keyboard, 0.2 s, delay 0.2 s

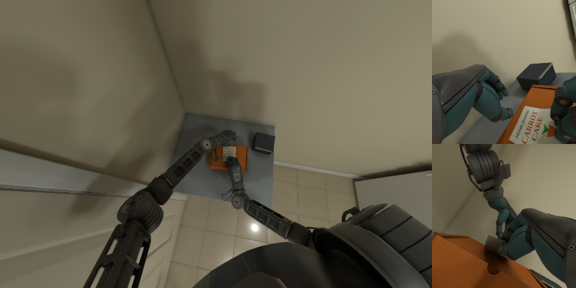R 75 795 222, -16 54 82, -2 -84 55, 0, tips 15 41 123, 20 52 125, 4 53 125, -12 48 120. L 89 774 327, 36 92 16, -68 37 -63, 27, tips 15 -26 125, 21 -68 125, 4 -68 126, -13 -69 122. Base. Head -24 68. Camera 912, 0 93 38, 100 0 0

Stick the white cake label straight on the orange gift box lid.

L> f12 s1 x1
